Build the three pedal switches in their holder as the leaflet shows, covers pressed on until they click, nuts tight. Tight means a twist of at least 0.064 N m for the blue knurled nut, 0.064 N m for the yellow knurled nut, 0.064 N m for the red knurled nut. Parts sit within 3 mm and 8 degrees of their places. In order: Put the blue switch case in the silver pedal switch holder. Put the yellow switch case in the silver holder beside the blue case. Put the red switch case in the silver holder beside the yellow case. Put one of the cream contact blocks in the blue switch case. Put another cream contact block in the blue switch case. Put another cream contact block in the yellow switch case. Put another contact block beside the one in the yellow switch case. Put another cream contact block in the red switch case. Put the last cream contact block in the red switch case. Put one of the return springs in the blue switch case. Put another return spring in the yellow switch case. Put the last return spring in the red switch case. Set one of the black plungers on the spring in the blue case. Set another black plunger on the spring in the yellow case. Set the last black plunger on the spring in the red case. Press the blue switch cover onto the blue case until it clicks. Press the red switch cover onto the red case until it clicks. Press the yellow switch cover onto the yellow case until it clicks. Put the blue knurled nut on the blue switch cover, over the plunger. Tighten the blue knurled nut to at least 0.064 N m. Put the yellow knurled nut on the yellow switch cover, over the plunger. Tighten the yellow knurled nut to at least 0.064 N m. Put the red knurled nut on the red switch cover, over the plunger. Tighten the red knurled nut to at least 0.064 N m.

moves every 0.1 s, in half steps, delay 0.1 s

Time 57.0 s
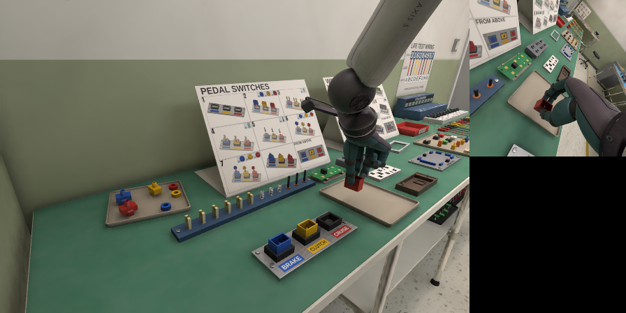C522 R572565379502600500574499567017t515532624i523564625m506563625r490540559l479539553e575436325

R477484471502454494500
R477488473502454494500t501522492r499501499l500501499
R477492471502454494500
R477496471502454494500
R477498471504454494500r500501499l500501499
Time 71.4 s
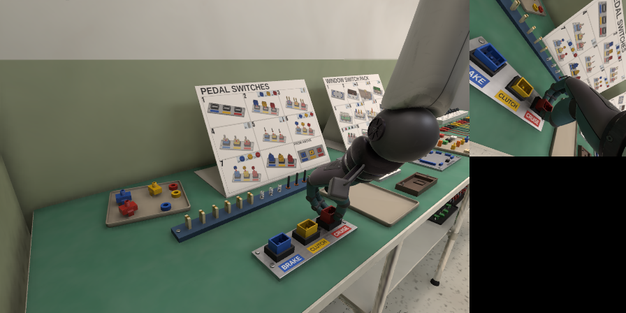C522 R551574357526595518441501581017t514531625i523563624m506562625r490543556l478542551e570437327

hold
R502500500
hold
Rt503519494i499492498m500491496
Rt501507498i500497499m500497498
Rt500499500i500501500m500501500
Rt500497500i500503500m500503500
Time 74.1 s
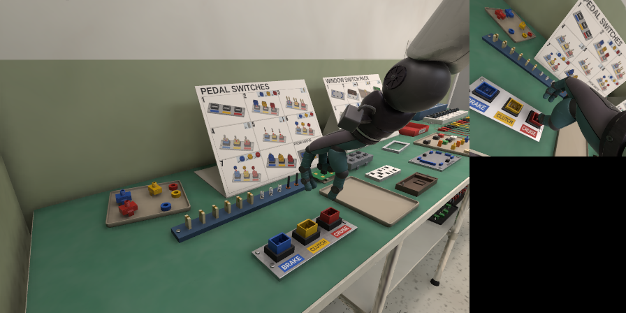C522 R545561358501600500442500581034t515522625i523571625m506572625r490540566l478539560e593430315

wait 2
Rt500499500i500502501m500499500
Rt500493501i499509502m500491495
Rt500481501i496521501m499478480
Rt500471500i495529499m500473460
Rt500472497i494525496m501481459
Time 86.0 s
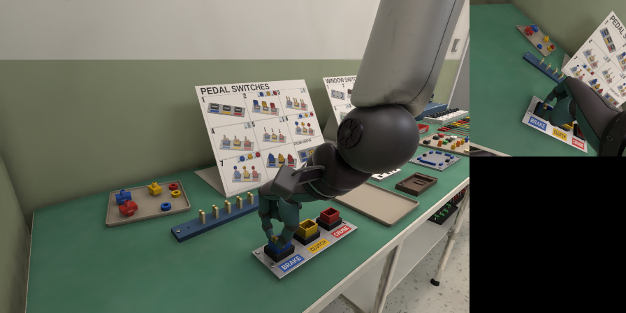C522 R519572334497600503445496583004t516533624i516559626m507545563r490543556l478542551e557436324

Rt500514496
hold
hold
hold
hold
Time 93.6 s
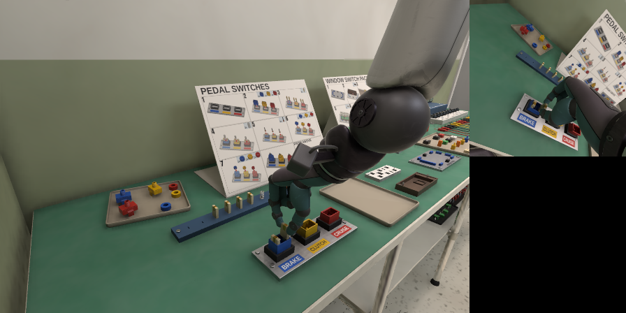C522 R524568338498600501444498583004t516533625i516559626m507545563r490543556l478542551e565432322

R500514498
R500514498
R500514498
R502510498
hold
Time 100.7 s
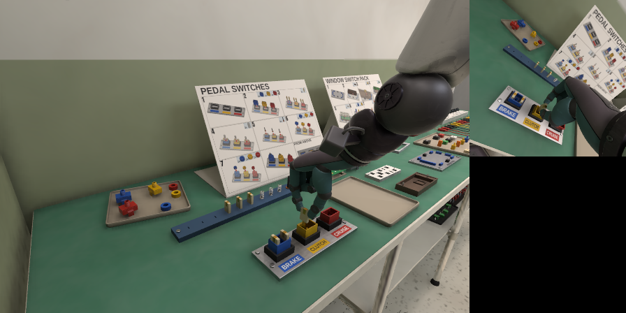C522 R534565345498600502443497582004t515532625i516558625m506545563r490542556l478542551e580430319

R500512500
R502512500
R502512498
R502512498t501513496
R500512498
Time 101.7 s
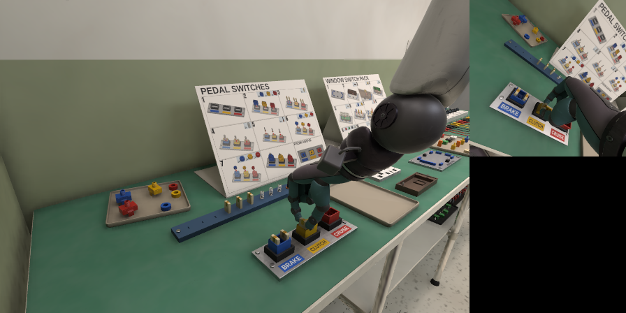C522 R534570345498600502443497582004t516533624i516559626m506545563r490543556l478542551e579435325

hold
R502502500
hold
hold
hold
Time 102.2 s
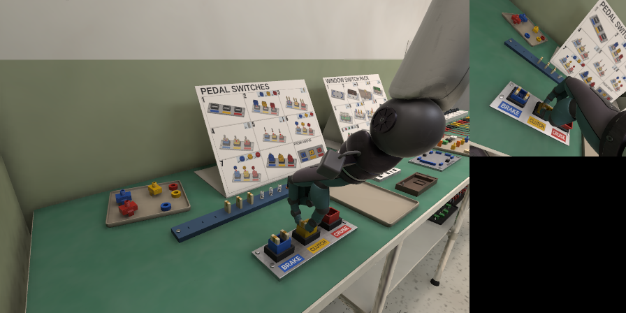C522 R534571345498600502443497582004t516533624i516559626m506545563r490543556l478542551e579437326

R500500498t501510497i502490497
Rt500503499i500496499
Rt500499500i500501500
Rt500497500i499503500
Rt500495500i499505500
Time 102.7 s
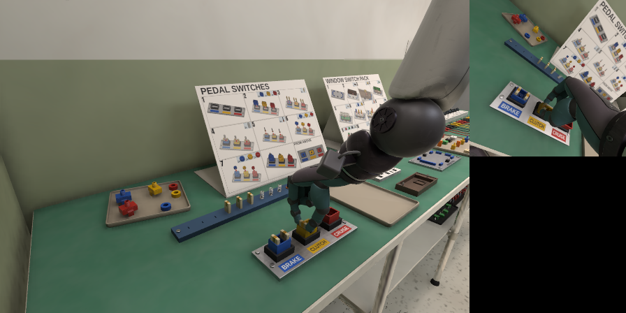C522 R534571345498600502443497582006t516532624i515560626m506545563r490543556l478542551e579437326

Rt500494500i499507499m500499505r500498503l500499504
Rm500499504r500497504l500499503
Rt500499500i500503500m500499508r500498506l501498506
R500496500i500500501l500500503
R500478500i500499500r500500503l500500503
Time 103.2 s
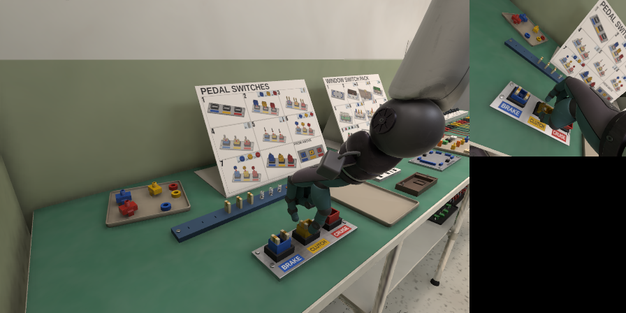C522 R534572345498600502443497582014t515526624i515568625m506543569r490540561l478540555e579437326

R496460502m500501503r500500502l500500502
R480450511m500500502r500500502
R459452522m500500502r500500502
R428464541m500500502r500500502l501500501
R402478556r500500502
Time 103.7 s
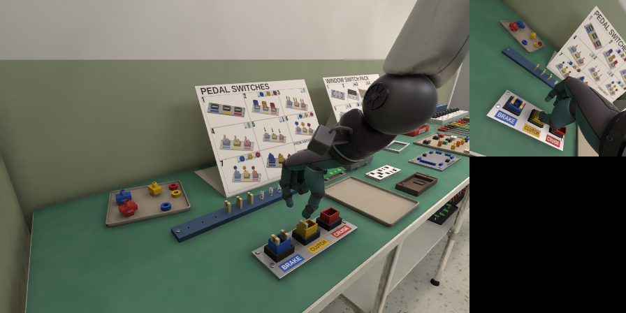C522 R530564348498600502443497582013t516527624i515567625m506543573r490540564l478540558e577430320

R387490566
R383496569l500499501
R389504566500498498500
R398514558
R424532543
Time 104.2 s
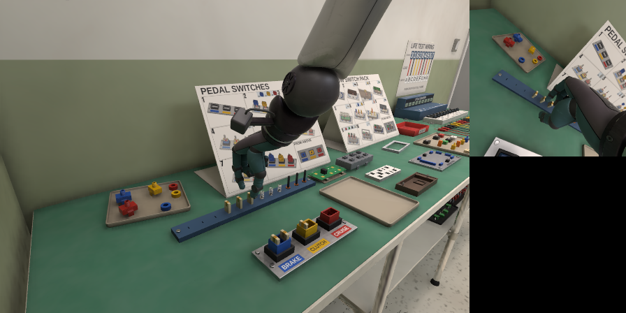C522 R506563362499600502443498582013t516527624i515567625m506543574r490540566l479539560e558431319

R453546526
R480554513e482552541
R494552504e496548540
R500536500e501534528
Re501518514
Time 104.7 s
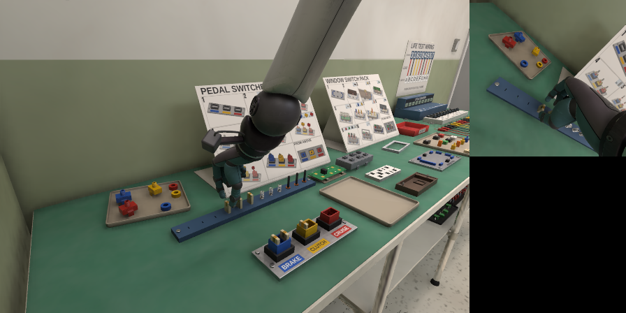C522 R498573367499600502442498582013t516527624i515567625m506543574r490540566l479539560e548440325

hold
hold
hold
Rt499505500i500496500
hold
Ri500495500
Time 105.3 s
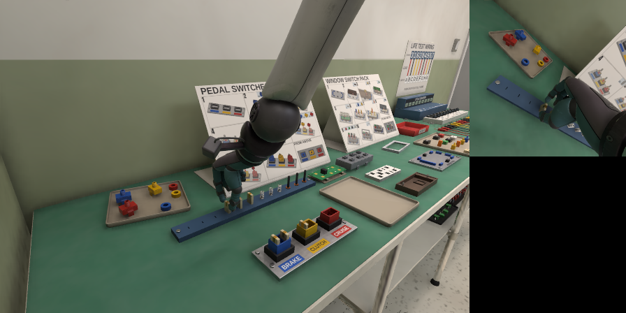C522 R498574367499600502442498582011t515529624i515565625m506543574r490540566l479539560e548442327

Rt500504500i500495500
Rt500504500i500495500
Rt500504500i500495500
Rt501503499i501496499
Rt501508497i501492497m500500498r500500498l500501498
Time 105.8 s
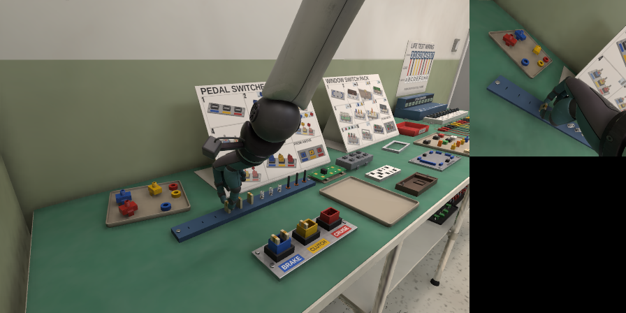C522 R498574367499600502442498582005t515532625i515561626m506543574r490540566l479539560e548442327

Rt501513495i502488495m500500497r500500497l501500497
Rl501501497
R502490498t501513496i502488496m500500497r500500497l501501497
R502472498m500500497r500500497
R508454496m500500497l500500498
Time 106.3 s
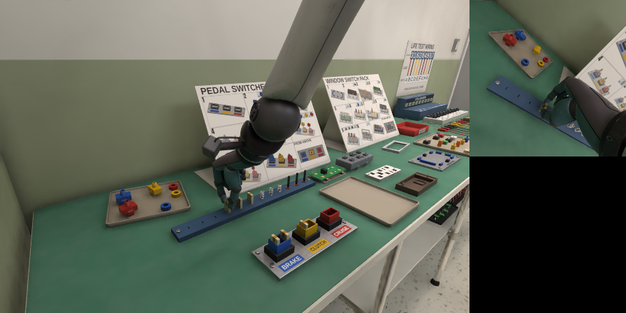C522 R498573367499600502442498582003t515534624i516560625m506544571r490540562l479540556e548442327

R520444489m500500497r500500497l500500498
R541446480
R567456469m500500497r500501497l500501498
R591470460
R604484454m500500497r500501498l500501498
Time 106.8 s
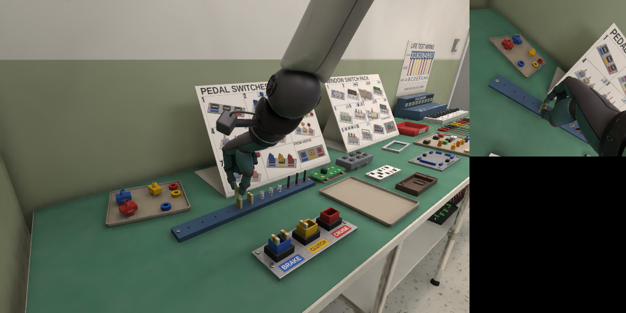C522 R506563363499600502442498582003t515533624i516560625m507544566r490541559l479541553e554433321

R610494450
R610500448m500501498r499501498
R606500450
R598502454
R583506463
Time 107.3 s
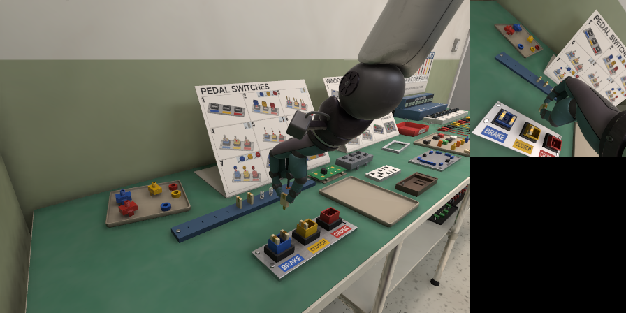C522 R529562353499600502442497582004t515533624i516560625m507545564r490542556l478541551e574429318

R559512472
R535514483
R518510491
R508504496
hold
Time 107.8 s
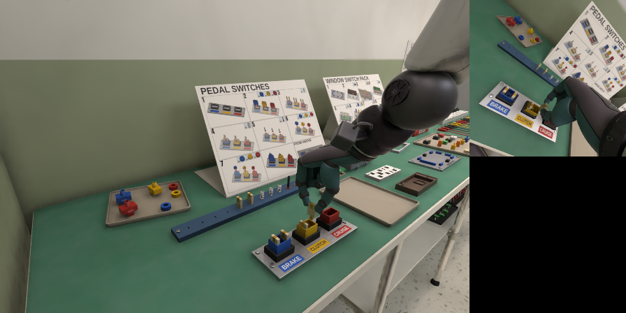C522 R539564349499600502442498582004t515533624i516560625m507545564r490542556l478541551e585430318

hold
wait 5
R500500498500502502500
R500500498502504502500
R502504496502506502500
R502508498
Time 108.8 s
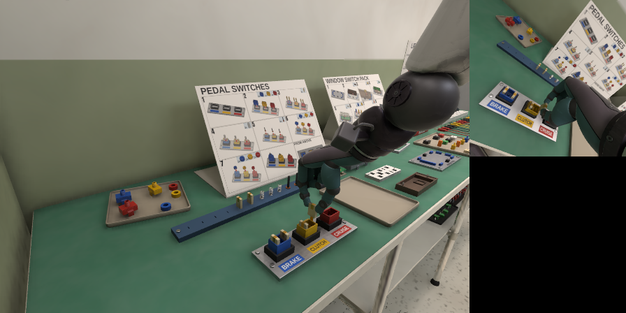C522 R539564348498600502444497582004t515533624i516560625m507545564r490542556l478541551e585430318

R502512498
R500512498
R500512498
R500514498
R500514498
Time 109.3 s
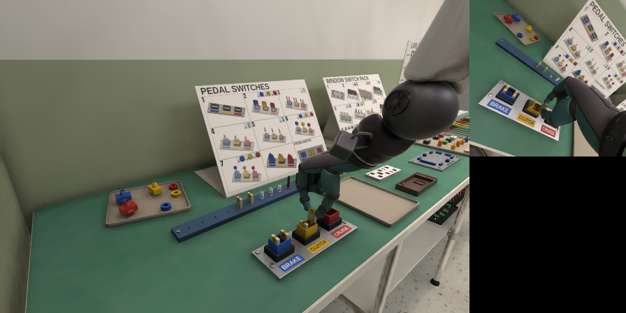C522 R539567348498600503445496583004t515533624i516560625m507545564r490542556l478541551e584432321

R500514498
R500512498
R502512500
R502512500
R500514498
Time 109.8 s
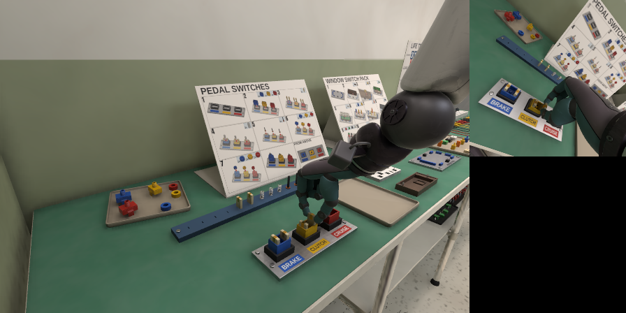C522 R539570348498600503445496583004t515533624i516560625m507545564r490542556l478541551e584435323

R500512498
hold
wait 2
Rt501508498i501492498r500501500
Rt500502500i500498500r500501500
Rt500498500i500501500r500499500
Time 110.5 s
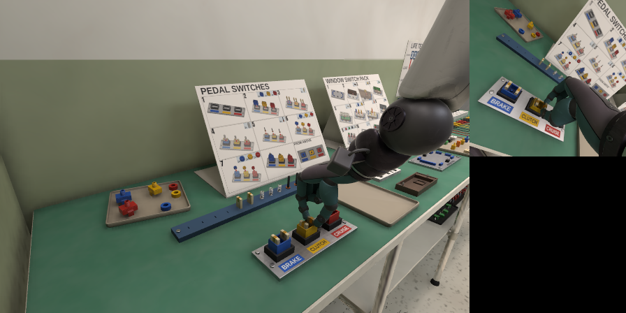C522 R539572348498600503445496583004t515533624i516560625m507545564r490542556l478541551e584437325

Rt500496500i500503500r500499500
Rt500496500i500504500
hold
hold
Ri499502500m500500502r500499502l500499501
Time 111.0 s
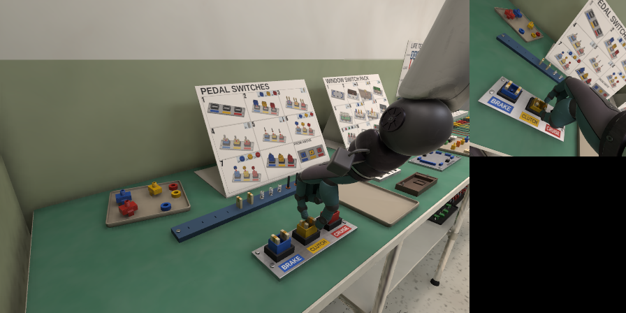C522 R539572348498600503445496583010t515529624i516564626m507545563r490541556l478541551e584437325

Rt500499500m500497504r500499504l501497503
Rm500499507l500498505
R500494498m500500504r500500506
R500476498m500500503l500500502e511480480
R494458502m500500502r500500504l501500502e507464464
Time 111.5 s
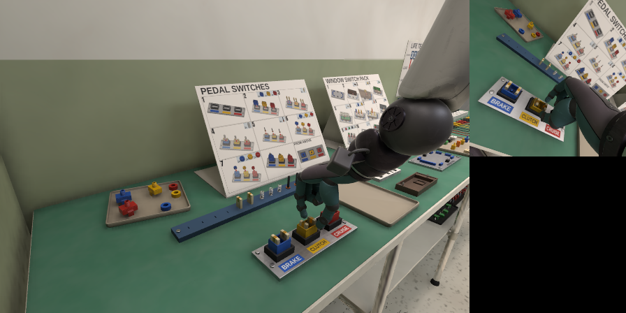C522 R539571348498600503445496583012t514528624i515566626m507543569r490540562l478539556e584437325

R479448515e488456458
R455452530m500500502r500500502l501500502e463460467
R426466549500498500500m499500502l500500502e435476487
R402480564m499500502
R389490572500496500500m500500502
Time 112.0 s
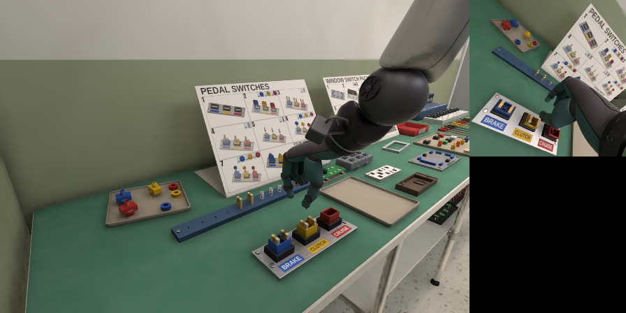C522 R530563354498600503444496583012t514528624i515566626m506543572r490540566l479539559e580430319

R387498572m500501502
R395506568500496500500
R408518560
R436534543
R461548526
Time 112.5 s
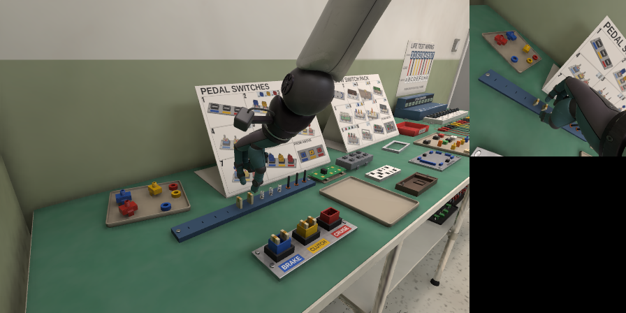C522 R508564369498600502442497582012t514528624i515566626m506543574r490540566l478539559e560433323

R484554511
R494550502
R500532498
hold
hold
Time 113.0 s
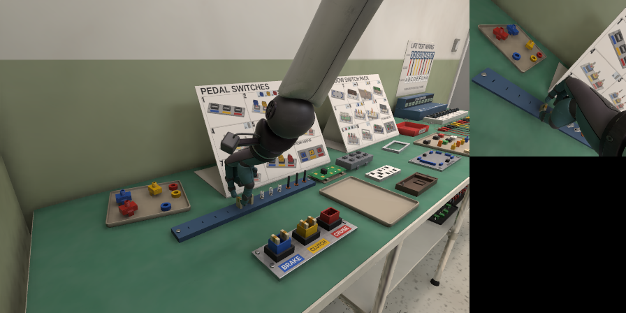C522 R504574371498600502442497582012t514528624i515566626m506544574r490540566l478539559e555443329

hold
Rt501504500i501494500
hold
Rt501504500i501493500
Rt500504500i501493500
Rt500499500i500498499
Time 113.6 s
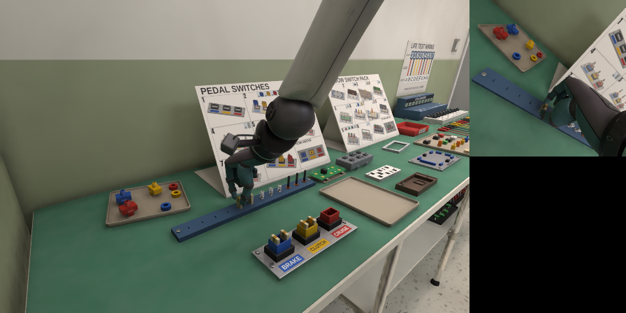C522 R504574371498600502442497582006t515531624i516561626m506544574r490540566l478539559e555443329

Rt500504499i500494498m500500499
Rt501510497i502490496m500500497r500500497l501501498
Rt501514496i502488496
R502494498m500500497r500500497l501501497
R502476498t501513496i501488496m500500497r500500497l501500498
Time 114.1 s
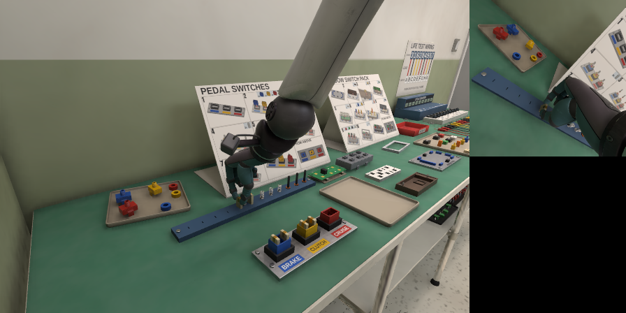C522 R504574371498600502442497582004t515532624i516558625m506544572r490540564l479540558e555443329

R506458498i502488496m500500497r500500497l500500498
R518444493m500500497r500500497l500500498
R537442485m500500497r500500497l500500498
R567452475
R591468466m500500497r500501497l500501498
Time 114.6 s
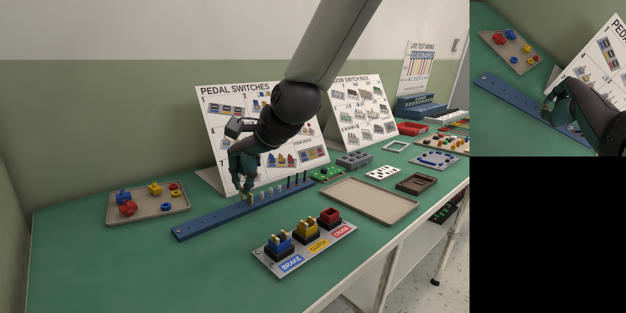C522 R507566371498600503443497582004t515532624i516559626m506544568r490540560l479540554e558436325

R609484460
R616494457m500500497l500501498
R618498455e619492481
R616500457t502512497m500501498r500501499l500501499e619498477
R609500460e611500472
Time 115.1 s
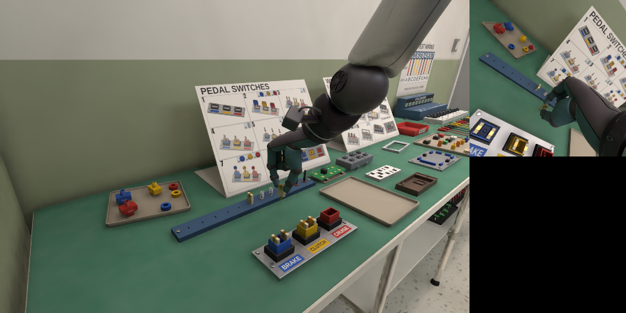C522 R529562363498600503443497582004t515532624i516559626m506544564r490541557l478541552e578431320

R595504464e597504472
R571510473t502513496r499501499e573510483
R547514482e550514492
R524510489e526510499
Re510504500
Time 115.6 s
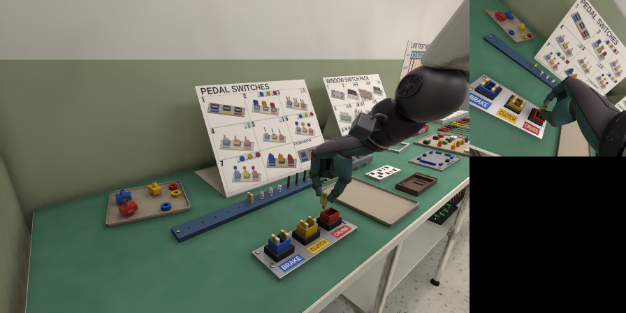C522 R547563356498600503442496582005t515532624i516559626m506545563r490542556l478542551e598432316

R502500498
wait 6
R500500498
R500502498498500500500
R500506500498502500500
R500510500
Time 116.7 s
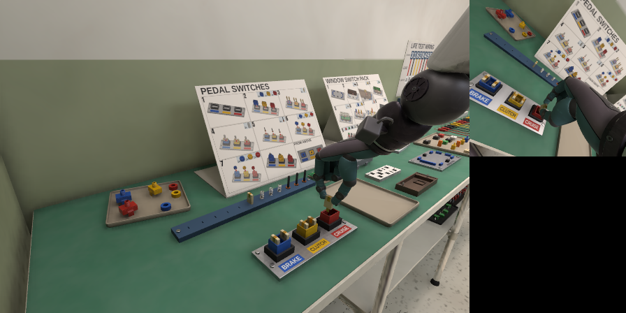C522 R549564355498600502442497582004t515533624i516559626m506545563r490542556l478542551e599433316

R500512500
R500512498
R500512498
R500512498
R500512498
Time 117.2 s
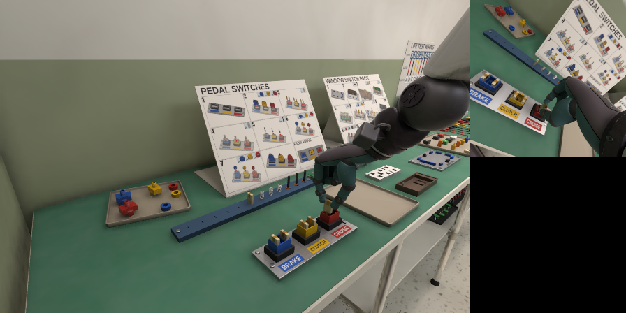C522 R549567355498600501443498582004t515533624i516559626m506545563r490542556l478542551e599435318

R500512498
R500514498
R500514498
R500514498
R500512500
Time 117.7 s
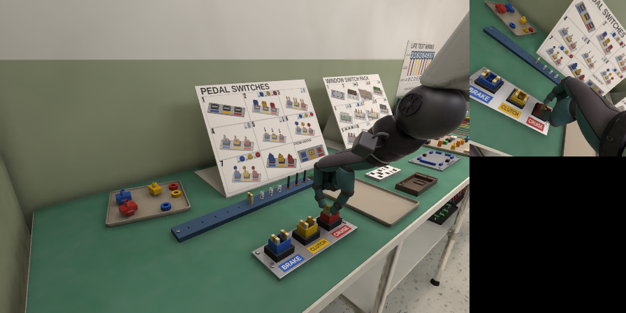C522 R549570355498600501443498582004t515533624i516559626m506545563r490542556l478542551e599437321

R500510500
R500506500
hold
hold
Rt502508498i501492498
Rt500502500i500498500
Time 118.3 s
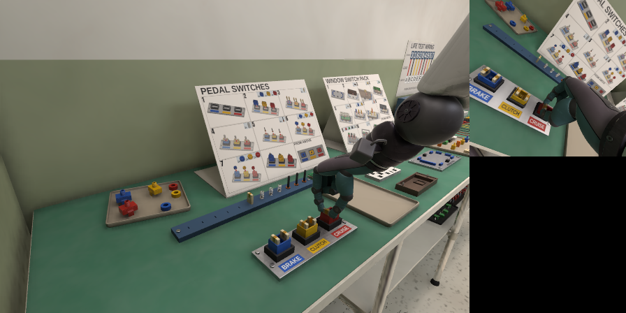C522 R549571356498600502443497582004t515533624i516559626m506545563r490542556l478542551e599439322

Rt500498500i500501500
Rt500496500i500503500
Rt500495499i500507499m500500501r500500501l500500501
Rt500494500i499507499m500498504r500500503l501498503
Rt500497500m500499504r500499504l501497504
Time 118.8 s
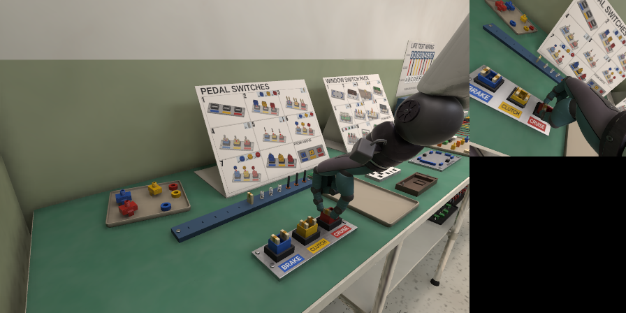C522 R549572356498600501443498582010t516529624i516562626m506545563r490542556l478542551e599439322

Rt500500501i499502500m500499507r500498507l500499504
R500494498m500500503r500499504l500499502
R500478498i500499500m500498504r500500504l500500502
R496462500m500499503r500500502
R484452507i500499500m500499503r500500502l501500502
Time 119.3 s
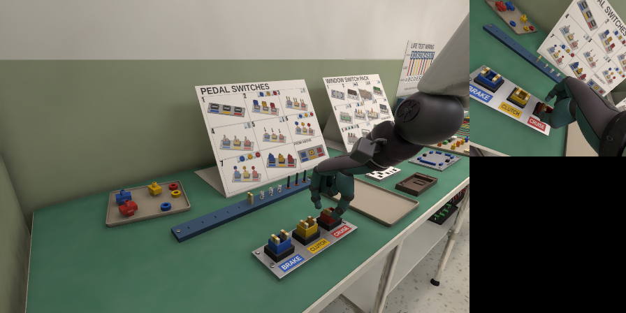C522 R549571356498600501443498582014t515527625i515567625m507543570r490541563l478540556e599438322

R467454515r500500502
R439464530m500501502r500500502l501500502
R416476543
R400488554
R394494556
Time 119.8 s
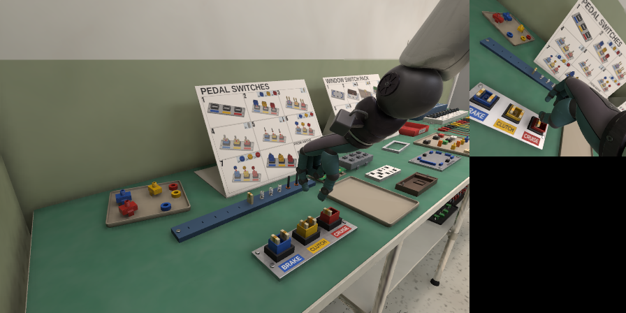C522 R540562360498600501443497582013t516527625i515567625m507543573r490541566l479539559e589431318

R392498556502498500500
R396504554
R408514548
R425524539
R451538524
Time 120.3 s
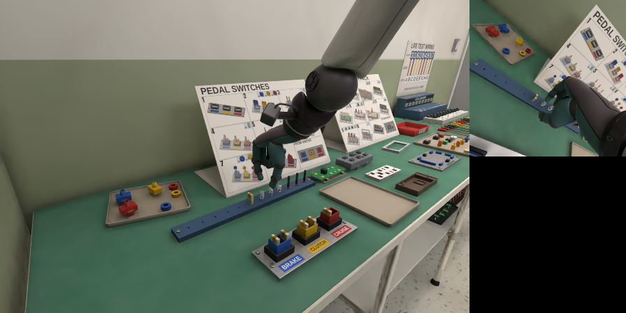C522 R518563373498600502442497582013t516527625i515567625m507543574r490541566l479539559e568434324

R474548511
R490550502e487544533
R498542500e495538528
R500526500e499524518
Re500512508
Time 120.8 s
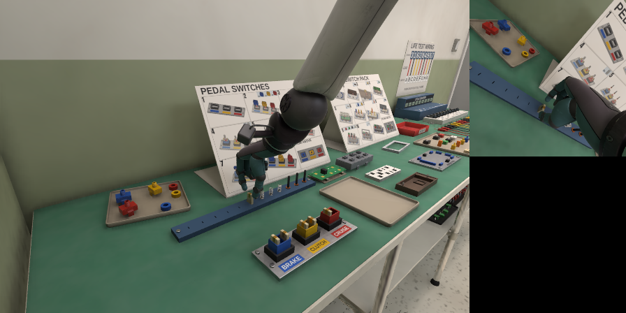C522 R511572376498600502442497582013t516527625i515567625m507543574r490541566l479539559e561442330

hold
R502500498
hold
Rt500504499i500498500
Rt500506499i500496500
Ri500496500
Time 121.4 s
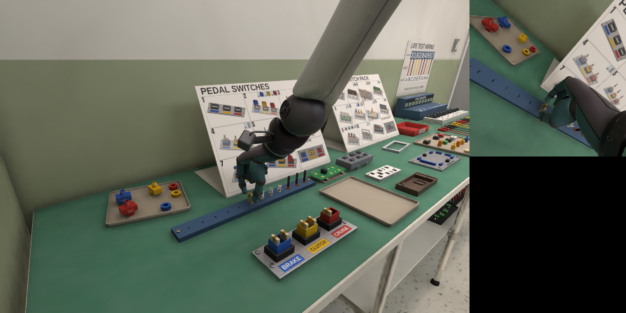C522 R511574376498600502442497582012t516528625i515567625m507543574r490541566l479539559e561444331

Rt499504500i500495500
Rt499503500i500495500
Ri500495500
Rt500502499i500497499
Rt501507498i501493498m500500498r500500498l500500499
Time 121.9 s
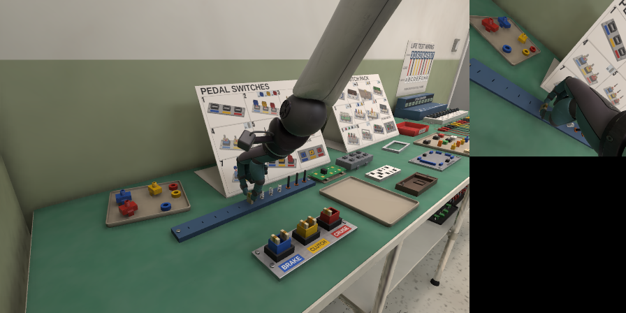C522 R511574376498600502442497582005t515532624i515561626m507543574r490541566l479539559e561444331

Rt502512496i502489496m500500497r500500497l500500497
R502484498t502513496
R502466498t502513496i502488496m500500497r500500497
R510448494m500500497r500500497l501501498
R524442489m500500497l501501498
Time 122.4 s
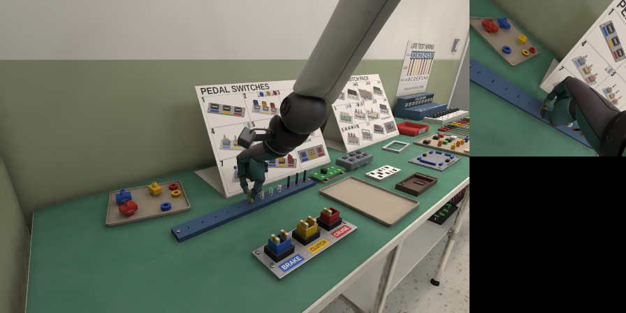C522 R511572376498600502442497582003t515534624i516560625m507543571r490541563l478539556e562442330

R549448478m500500497r500500497l501501498
R575460469m500500497l500500498
R597474460
R608486456m500500497r500501497l500500498
R614494451
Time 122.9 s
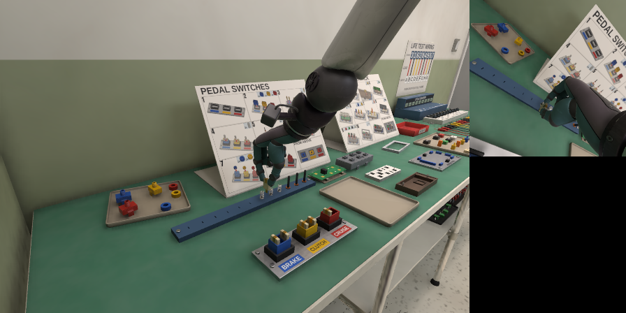C522 R522562372498600502442497582003t515534624i516560625m507543566r490541560l479540553e573433323

R614498451
R608500454m500501498r500501498l500501499
R598502458e605504466
R579508465e587510473
R557514476e563514484
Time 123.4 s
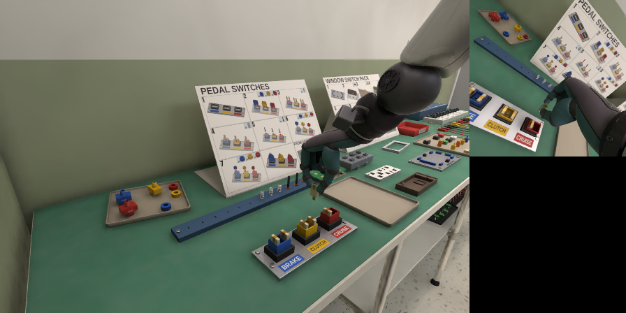C522 R546562362498600502442497582004t515534624i516560625m507544563r490542556l478541551e596432316

R533514485e536514493
Re516508499
hold
R500500500500500498500
hold
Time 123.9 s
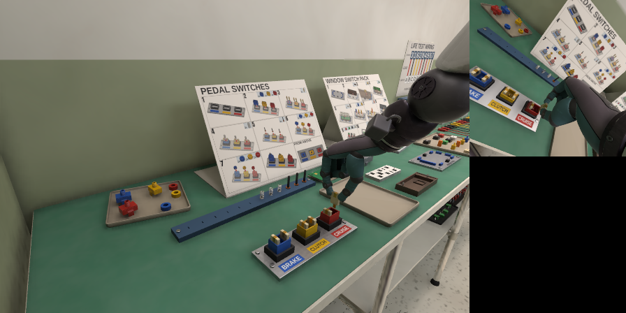C522 R553564359498600502442497582004t515534624i516560625m507545563r490542556l478541551e604434314

R500498500
hold
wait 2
R500500498
R502502496500502502500
R502504496500504502500
